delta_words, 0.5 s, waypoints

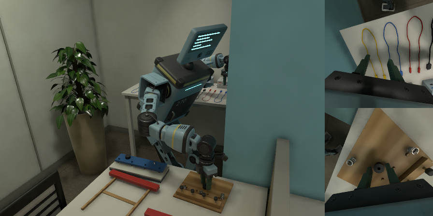R 165 768 917, 0 100 0, 36 0 -93, 38. L 503 616 1927, 0 100 1, -61 -1 79, 50. Base. Camera 1547, -2 38 92, 100 5 0

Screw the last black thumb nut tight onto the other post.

R down 6 close 21 B500500500
